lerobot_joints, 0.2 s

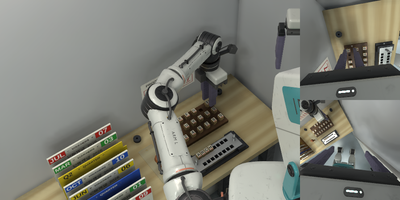R joints 145 0 -119 52 149 -107 46, 440 -32 1188, 0 0 -100, 0 -100 0, 128. L joints 100 23 -112 54 109 -81 -23, 607 218 835, -2 -1 -100, -77 -63 2, 26. Torso joints 269. Camera -490 201 2149, 63 13 -76, 10 -99 -9
{"right_j1.pos": 145.4, "right_j2.pos": 0.4, "right_j3.pos": -119.3, "right_j4.pos": 52.0, "right_j5.pos": 148.5, "right_j6.pos": -106.9, "right_j7.pos": 45.6, "right_grip.pos": 100, "left_j1.pos": 99.8, "left_j2.pos": 22.8, "left_j3.pos": -112.2, "left_j4.pos": 54.4, "left_j5.pos": 108.9, "left_j6.pos": -81.4, "left_j7.pos": -22.6, "left_grip.pos": 20, "t1.pos": 269.0}

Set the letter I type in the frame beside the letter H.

{"right_j1.pos": 145.3, "right_j2.pos": 0.3, "right_j3.pos": -119.3, "right_j4.pos": 51.9, "right_j5.pos": 148.5, "right_j6.pos": -107.0, "right_j7.pos": 45.5, "right_grip.pos": 100, "left_j1.pos": 98.1, "left_j2.pos": 21.6, "left_j3.pos": -112.0, "left_j4.pos": 51.9, "left_j5.pos": 108.0, "left_j6.pos": -80.1, "left_j7.pos": -23.5, "left_grip.pos": 20, "t1.pos": 269.0}
